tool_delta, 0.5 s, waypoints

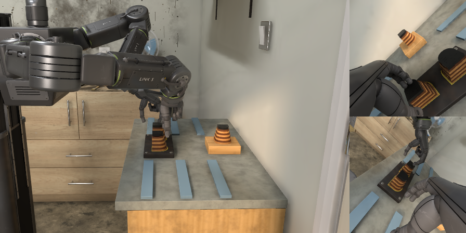R -18 293 910, 0 100 0, -5 0 100, 60, tips 12 3 105, 20 76 106, 6 76 105, -8 33 55, -18 33 50. L -78 333 1147, 1 100 1, -100 1 -4, 43, tips 12 -11 105, 20 -67 105, 6 -67 105, -8 -34 56, -18 -33 50. Base. Camera 423, 0 27 96, 100 -2 0

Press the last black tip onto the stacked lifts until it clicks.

R501500499500500500501t500500500i500500500m500500500r500500499l500500500 L500476514499500500499t500501500i500500500m499500501r500500499l500500500 B500500500
